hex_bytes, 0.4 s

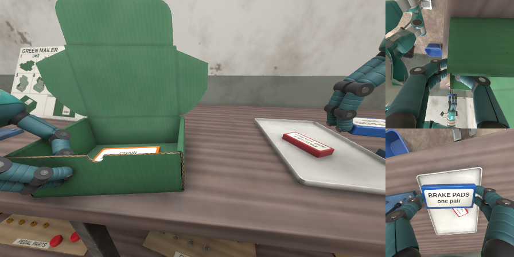R 284 72 176, 0 100 -1, -97 0 24, 93, tips 0 -57 145, 12 54 147, -12 53 147. L -185 129 138, 63 77 0, 0 0 100, 0, tips 0 8 145, 12 -7 146, -12 -6 146. Base. Head 0 25. Camera 181, 0 42 91, 100 0 0

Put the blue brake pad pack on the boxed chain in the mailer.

826C767AD8027FD6A66008008008008008008008008008008078087FC7F37FE804FFF800800800800800800800800800800800800800800
